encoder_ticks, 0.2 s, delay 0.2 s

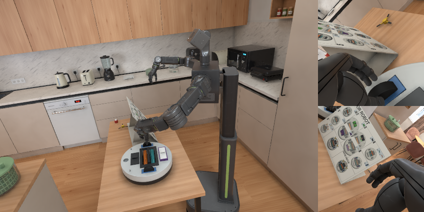R joints 90 70 -81 85 115 -72 -47, 531 -352 1169, 0 0 -100, 50 86 0, 45, tips 13 10 104, 20 68 105, 6 68 105, -8 34 56, -18 33 50. L joints 65 73 -94 102 112 -40 -60, 431 279 942, -1 -1 -100, -33 94 0, 28, tips 12 -19 105, 20 -59 106, 5 -59 105, -8 -34 51, -18 -34 47. Torso joints 842. Base. Camera 24 1245 1661, 26 -87 -41, -96 -24 -11
3067,2841,1123,3014,3362,1230,1510,45,13,10,104,20,68,105,6,68,105,-8,34,56,-18,33,50,2790,2876,976,3213,3321,1597,1363,28,12,-19,105,20,-59,106,5,-59,105,-8,-34,51,-18,-34,47,842,0,0,2048

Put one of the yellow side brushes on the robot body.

3066,2840,1122,3012,3362,1230,1509,45,13,10,104,20,68,105,5,68,105,-8,34,56,-18,33,49,2799,2857,962,3355,3206,1583,1447,37,12,-14,105,20,-64,105,5,-64,105,-8,-33,55,-18,-33,49,842,0,0,2048
